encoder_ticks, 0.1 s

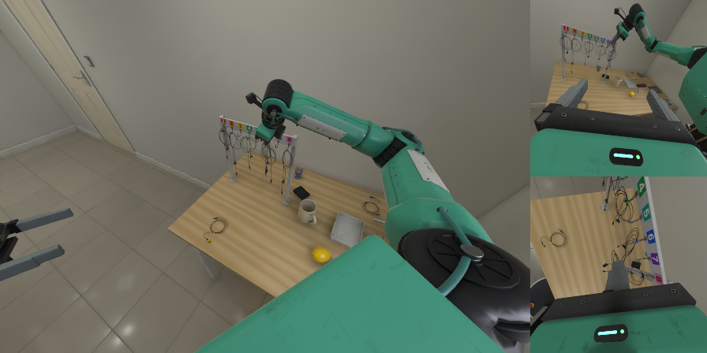R joints 72 55 -57 114 -117 100 19, 610 -313 424, 43 -10 -90, 44 -84 31, 0. L joints 14 57 -3 121 129 -62 137, 474 229 466, 13 -98 -15, -97 -16 18, 110. Torso joints 766. Base. Head -29 44. Camera 127 -39 782, 63 -35 -69, -48 -88 0
2871,2673,1397,3345,717,3180,2259,0,2212,2695,2016,3420,3521,1348,3606,110,766,0,0,2048,1721,2545

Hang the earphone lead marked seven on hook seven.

2872,2686,1397,3324,712,3170,2227,0,2212,2695,2017,3420,3521,1348,3606,110,766,0,0,2048,1721,2545
